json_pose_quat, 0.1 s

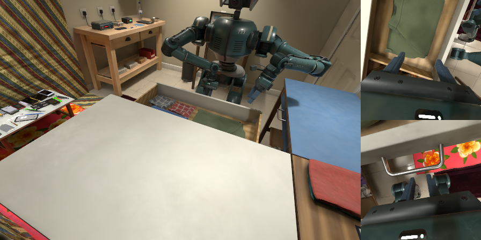R 275 -46 676, 23 0 -97, 0 -100 0, 30. L 443 211 842, 18 -31 -94, -98 -5 -17, 80. Base. Camera 1294 137 1275, -74 -26 -62, -38 92 7
{"right": {"position": [0.275, -0.046, 0.676], "rotation": [0.000, -0.993, 0.002, -0.118], "gripper": 0.030}, "left": {"position": [0.443, 0.211, 0.842], "rotation": [0.050, 0.704, -0.687, 0.173], "gripper": 0.080}, "base": [0.000, 0.000, 0.000]}

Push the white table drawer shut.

{"right": {"position": [0.281, -0.047, 0.676], "rotation": [0.000, -0.992, 0.002, -0.123]}}
